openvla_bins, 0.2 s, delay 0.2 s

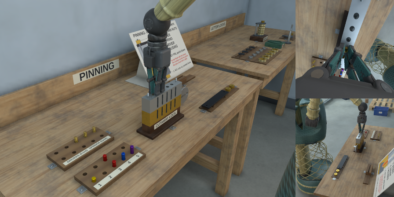R 33 -38 921, 2 89 46, 77 29 -57, 11. Camera 564, -1 -89 -46

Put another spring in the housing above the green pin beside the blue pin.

128 128 128 128 128 128 58
